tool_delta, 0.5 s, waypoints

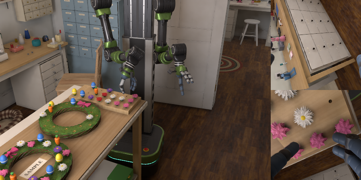R -50 811 1528, 0 100 0, 75 0 66, 52, tips 0 -35 146, 12 34 146, -12 34 146. L 295 748 1435, 21 56 -80, -14 83 55, 126, tips 0 75 145, 12 -74 147, -12 -74 147. Base. Camera 1795, 0 47 88, 100 0 0

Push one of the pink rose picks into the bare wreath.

R503562506499500500501t500500500i500500500m500500500 L500500500
